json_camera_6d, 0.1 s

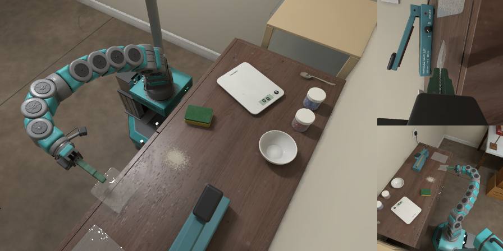R -265 163 756, 80 59 -5, -21 36 91, 2. Camera 1574, -4 -52 -85
{"arm": {"position": [-0.265, 0.163, 0.756], "rotation": [-0.559, 0.718, -0.415, -0.210, 0.362, 0.908], "gripper": 0.002}}

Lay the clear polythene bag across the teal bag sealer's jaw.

{"arm": {"position": [-0.229, 0.155, 0.729], "rotation": [-0.559, 0.720, -0.412, -0.171, 0.386, 0.906], "gripper": 0.000}}
